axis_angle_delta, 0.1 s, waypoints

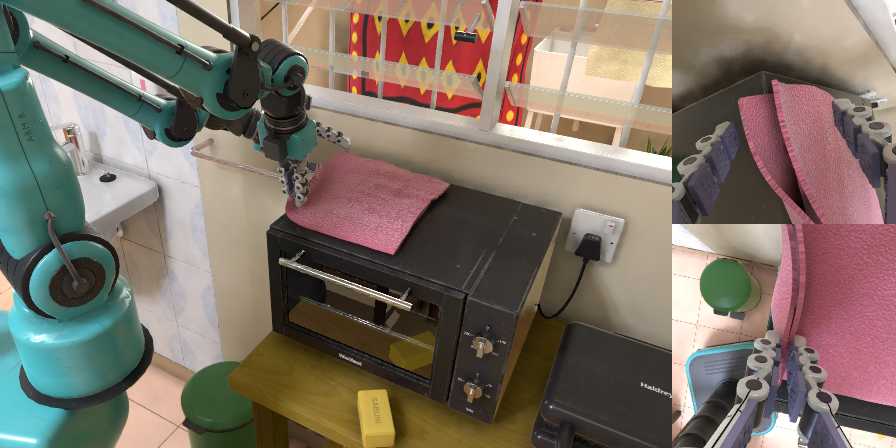R 382 -397 300, 27 -1 -96, -35 -93 -9, 6. L 579 -433 282, 21 -88 -44, -18 -47 86, 81. Camera -456 -592 784, 84 12 -54, 15 -99 1

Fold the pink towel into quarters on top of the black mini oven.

right position: 0.0 0.1 -0.1; rotation: -0.99 0.12 0.01 0.1; gripper: 0.0
left position: 0.0 0.1 0.0; rotation: 0.87 0.03 -0.49 0.1; gripper: 6.5
